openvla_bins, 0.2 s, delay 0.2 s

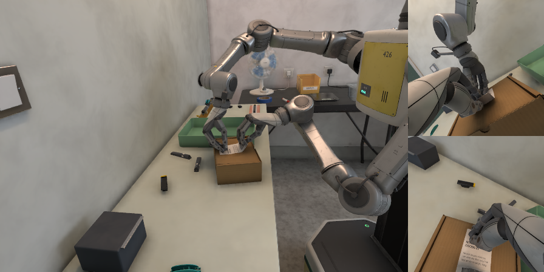R 70 42 904, 46 89 4, -85 42 31, 0, tips 18 44 134, 25 55 135, 6 53 134, -12 53 131. L 144 16 912, -50 81 30, 86 44 25, 0, tips 17 -41 134, 25 -56 136, 7 -58 136, -11 -54 131. Base. Camera 1257, -9 -92 -38

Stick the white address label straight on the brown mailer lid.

128 128 128 128 128 128 0 128 128 128 128 128 128 128 128 128 128 128 128 140 128 127 128 128 128 70 127 131 128 128 126 128 128 126 128 128 125 128 128 128 128
